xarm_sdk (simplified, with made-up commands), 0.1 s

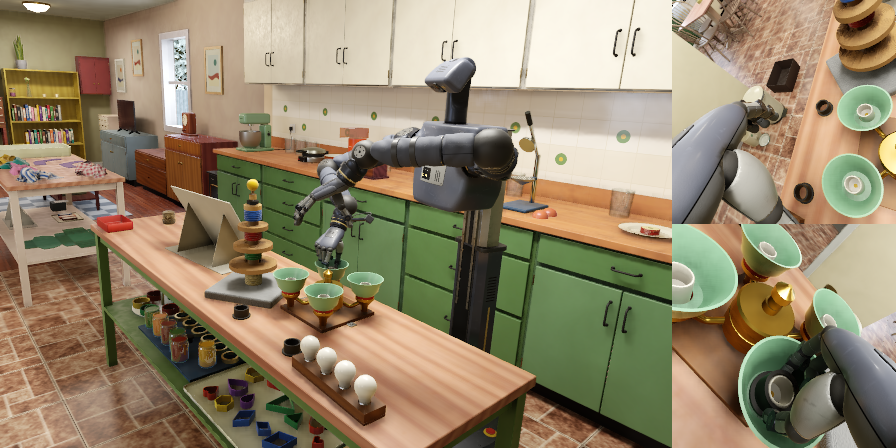R 447 -66 99, 0 0 -100, 85 52 0, 24, tips 14 19 124, 15 72 125, 6 45 63, -10 43 56, -22 41 51. L 573 142 317, 0 0 -100, -83 56 0, 96, tips 15 22 117, 21 -116 118, 4 -117 119, -12 -117 116, -28 -112 97. Base. Camera 1111 1329 663, -42 -87 -26, -90 43 3
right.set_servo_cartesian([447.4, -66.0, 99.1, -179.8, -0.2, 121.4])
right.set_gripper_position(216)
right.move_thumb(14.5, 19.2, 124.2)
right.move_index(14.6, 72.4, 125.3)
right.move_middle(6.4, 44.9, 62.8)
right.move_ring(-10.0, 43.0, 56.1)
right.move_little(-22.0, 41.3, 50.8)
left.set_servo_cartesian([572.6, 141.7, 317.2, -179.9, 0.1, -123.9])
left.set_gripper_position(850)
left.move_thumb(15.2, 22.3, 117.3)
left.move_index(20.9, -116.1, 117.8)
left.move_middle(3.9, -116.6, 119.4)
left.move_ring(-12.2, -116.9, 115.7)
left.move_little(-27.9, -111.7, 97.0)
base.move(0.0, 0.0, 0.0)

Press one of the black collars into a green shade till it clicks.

right.set_servo_cartesian([447.0, -66.9, 94.0, -179.7, -0.2, 121.4])
right.set_gripper_position(77)
right.move_thumb(21.4, 70.2, 100.2)
right.move_index(23.6, 24.4, 100.3)
right.move_middle(6.4, 44.9, 64.6)
right.move_ring(-10.0, 43.0, 56.8)
right.move_little(-21.3, 40.9, 51.0)
left.set_servo_cartesian([572.9, 141.7, 317.0, -179.9, 0.1, -123.9])
left.move_thumb(15.9, 22.3, 116.9)
left.move_index(20.9, -116.5, 118.0)
left.move_middle(3.9, -116.6, 119.3)
left.move_little(-28.4, -113.3, 95.2)
